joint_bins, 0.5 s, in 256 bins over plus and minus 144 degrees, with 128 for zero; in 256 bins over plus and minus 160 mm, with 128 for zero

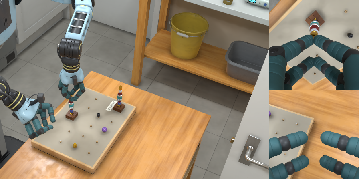R joints 80 78 -85 127 59 -49 129, 526 -241 1102, 67 24 -70, 34 -94 0, 14, tips 19 -15 109, 19 15 109, -19 15 109, -19 -15 109. L joints 93 11 -97 83 -86 84 121, 467 -22 1048, 0 0 -100, 65 76 0, 0, tips 19 6 131, 19 -8 131, -19 -6 130, -19 6 131. Torso joints 798. Base. Camera 1072 -954 2086, -27 70 -67, 90 42 8

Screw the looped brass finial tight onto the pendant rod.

128 128 128 128 128 128 128 32 128 128 128 128 128 128 128 128 128 128 128 128 127 129 129 132 127 128 78 0 128 125 126 128 133 124 128 133 125 128 123 125 128 128 128 128
